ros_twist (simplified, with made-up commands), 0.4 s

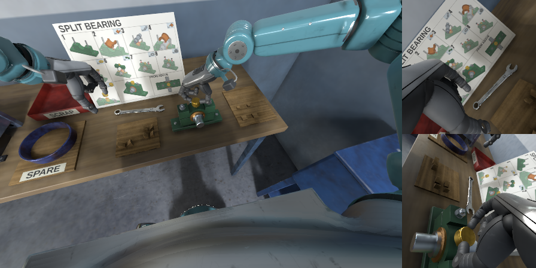R 500 -65 110, 0 0 -100, 44 90 0, 15, tips 17 24 107, 19 65 109, 7 44 68. L 496 215 181, 0 0 -100, -98 21 0, 40, tips 16 -9 124, 15 -84 126, 6 -43 74. Base. Camera 153 -14 453, 52 -11 -85, -20 -98 0

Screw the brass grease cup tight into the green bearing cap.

right_twist: {linear: {x: -0.001, y: -0.002, z: -0.002}, angular: {x: 0.00, y: 0.00, z: -0.59}}
right_gripper: {position: 0.000}
right_thumb: {thumb_x: 0.000, thumb_y: 0.000, thumb_z: 0.000}
right_index: {index_x: 0.000, index_y: 0.000, index_z: 0.000}
right_middle: {middle_x: 0.000, middle_y: 0.000, middle_z: -0.008}
left_twist: {linear: {x: 0.000, y: 0.000, z: 0.000}, angular: {x: 0.00, y: 0.00, z: 0.00}}
left_gripper: {position: 0.040}
left_thumb: {thumb_x: 0.000, thumb_y: 0.000, thumb_z: 0.000}
left_index: {index_x: 0.000, index_y: 0.000, index_z: 0.000}
left_middle: {middle_x: 0.000, middle_y: 0.000, middle_z: 0.000}
cmd_vel: {linear: {x: 0.000, y: 0.000}, angular: {z: 0.000}}
